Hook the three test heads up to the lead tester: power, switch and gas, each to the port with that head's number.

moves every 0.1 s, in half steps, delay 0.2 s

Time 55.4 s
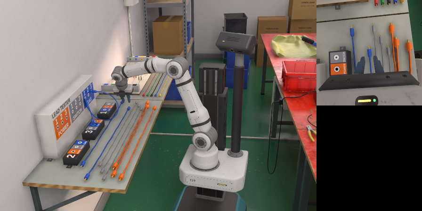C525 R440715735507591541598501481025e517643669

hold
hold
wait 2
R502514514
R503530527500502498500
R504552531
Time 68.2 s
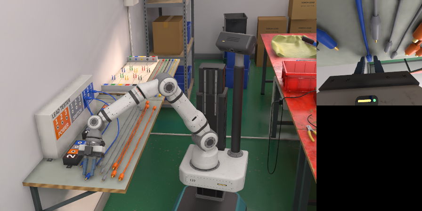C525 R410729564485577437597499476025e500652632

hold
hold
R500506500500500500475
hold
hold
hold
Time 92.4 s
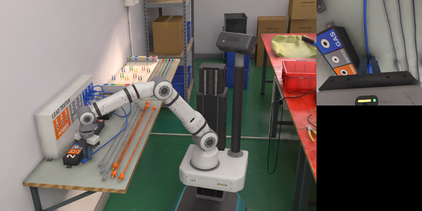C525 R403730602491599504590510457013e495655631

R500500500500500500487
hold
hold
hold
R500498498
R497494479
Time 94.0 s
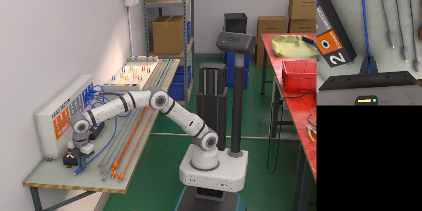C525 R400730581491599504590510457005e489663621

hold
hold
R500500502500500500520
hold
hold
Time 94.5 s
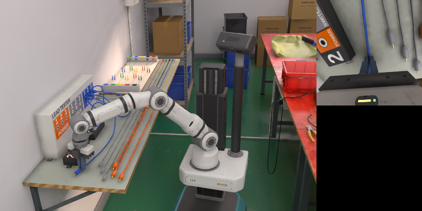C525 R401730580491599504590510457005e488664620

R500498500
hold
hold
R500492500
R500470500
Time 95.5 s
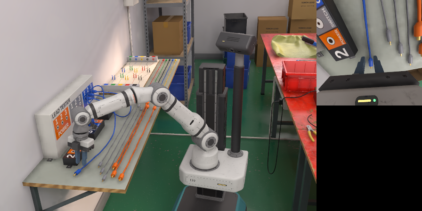C525 R400722580486598489590507456025e491660624

R505476509437498520500
R506476513447500517500
R503486508471500508500
hold
hold
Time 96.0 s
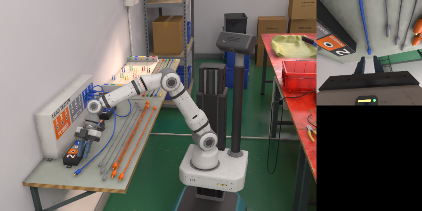C525 R402715582472577443590500456025e504648639

hold
hold
R500500500
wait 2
R492510483500500502500
R483526463
R478550453
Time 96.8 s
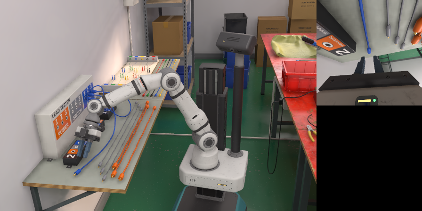C525 R401715582472576442590499456025e505648640

R480562455
R487558472
R496546487
R500524500
hold
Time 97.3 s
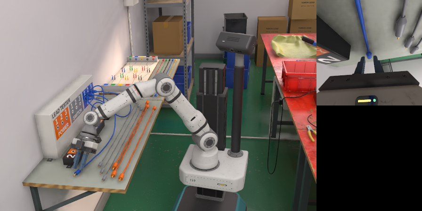C525 R397727572472576442590500456025e497653635

R500506500502498500500
hold
hold
R500506500500500500475
hold
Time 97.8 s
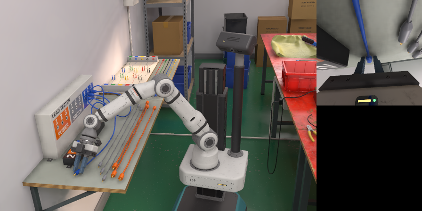C525 R397729572472576441590500457025e496653634

hold
hold
hold
R498502502
R496494501
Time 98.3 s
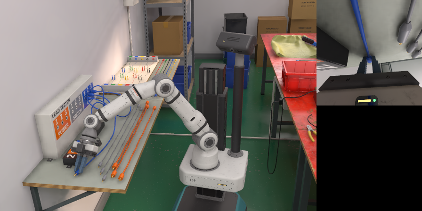C525 R397729572472576441590500457014e497653634

R497472506
R501444508502498502500
R502408514511490507500
R499382520523482511500
R504366531536470517500
R509368539546460522500
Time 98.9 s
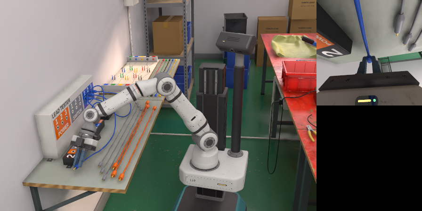C525 R397719574472577443591503460014e499651635

R516382548549456526500
R523400557551454527500
R532422565553454527500
R540438568553454527500
R541454570553454527500
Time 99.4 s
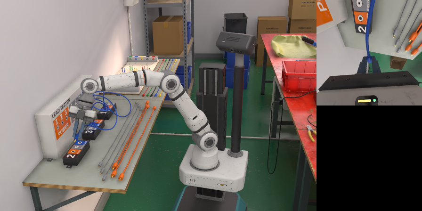C525 R400688585471589465595531498014e504649636

R537462575553454525500
R520470577553456525500
R504474579553456525500
R478482578553454527500
R456492573551454527500
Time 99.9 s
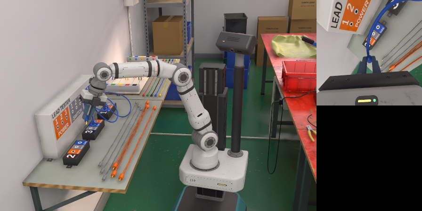C525 R409676603457590494576540551014e519642640

R437514566551456527500
R430536558553456527500
R438572544551456527500
R452604530545460524500
R470622514530472516500
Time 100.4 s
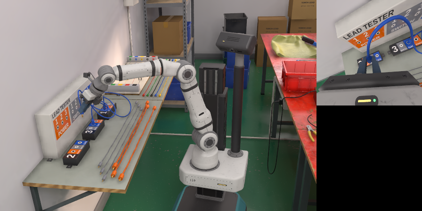C525 R399676620438578510544524587014e523640643

R483622506517484508500
R492598503
R496568501
R498534500
hold
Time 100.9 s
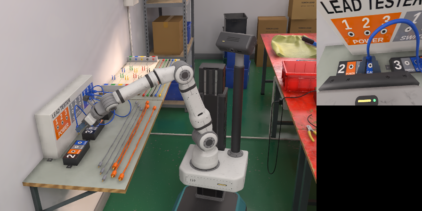C525 R390704625424564513518500598014e520641643

hold
hold
hold
hold
hold
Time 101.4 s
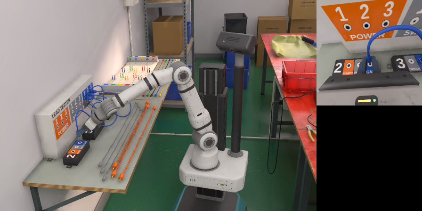C525 R389708625425564513518501598014e518642642

R500512500
R500522500
R500526500
R502518500
R500514500
R500512500
R500512500
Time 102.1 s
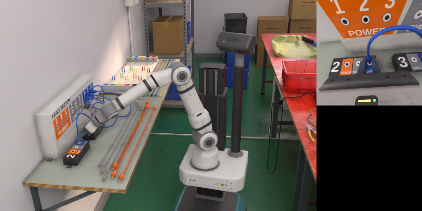C525 R389713625425564513518501598014e517642642

R500514500
R498520500500500498500
R498528500499500496500
R498538500499500494500
R498540500499500494500
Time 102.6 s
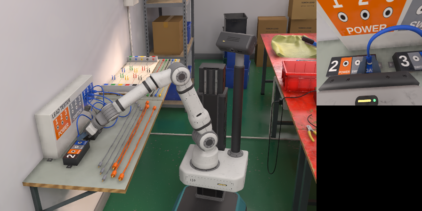C525 R390715625424564513518501598014e516643642

R498546500499500492500
R496550499
hold
R496542499
R498520500501500494500
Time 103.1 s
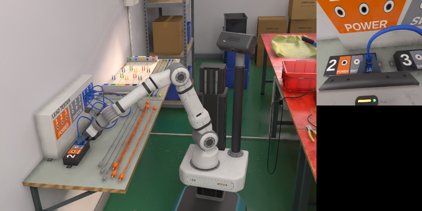C525 R390718625424564513518501598014e515643641

R498498500500500498500
R500492500
R500492500500500500500
hold
hold
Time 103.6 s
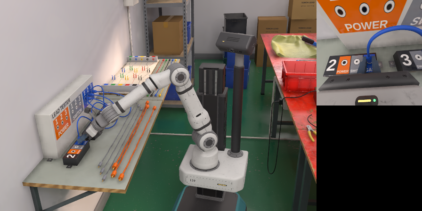C525 R389718625425565513518501598014e516643642

R500498500500500500500
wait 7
R500500500500500500510
R500500500500500500508
hold
hold
hold
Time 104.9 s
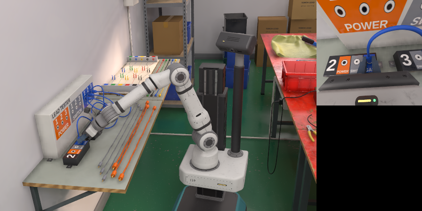C525 R389718625425565513518501598014e515643642

R512488498500500502500
R529470494
R548444486500496500500
R561424480502490496500
R559406467505476495500
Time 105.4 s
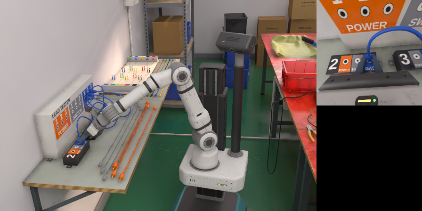C525 R392715625424564513518501598022e519642642

R550396458507462491500
R539402447510448485500
R540416426510440483500
R542440411510434483500
R547468401512430483500
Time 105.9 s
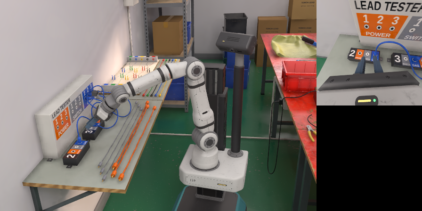C525 R405692616427569498493496600022e535638646

R547492399512430481500
R548508397512432481500
R547520399512432481500
R549532397512430481500
R547550401512432481500
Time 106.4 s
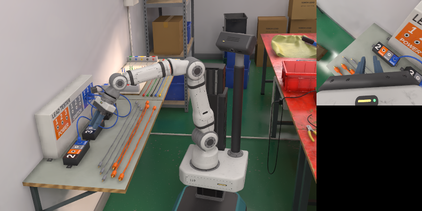C525 R417684592449580468438491578022e533638645

R542574409510434483500
R534596428510442485500
R522608454508456487500
R511602479505472491500
R503578494
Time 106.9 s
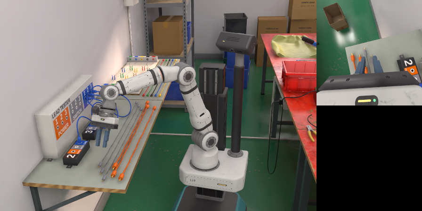C525 R428699568483589457405497531022e521642636

R502550500500496500500
R502522502
hold
hold
hold
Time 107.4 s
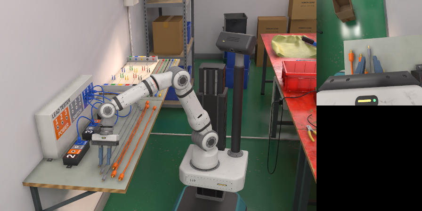C525 R430716566492590458402500518022e515644633

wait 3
R496514485
R494532471500502500500
R494552467
R497562473
R498556486
